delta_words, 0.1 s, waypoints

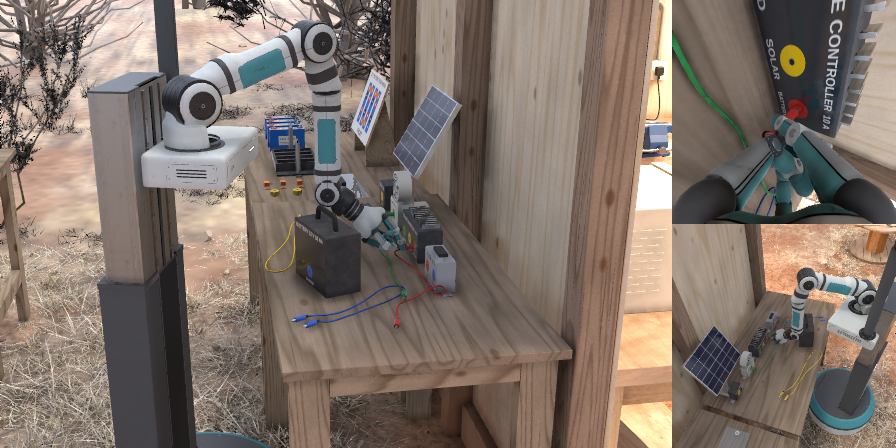R 172 851 2224, 79 61 -4, 30 -43 -85, 30, tips 0 32 90, -2 -10 147, -5 8 147, -16 22 108, 18 5 106. Base. Camera 897, 0 33 94, 100 1 0

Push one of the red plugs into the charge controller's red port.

R right 8 up 3 away 3 tipright 1 close 3t500496510i509504504m508500503r500500500l505502485 B500500500
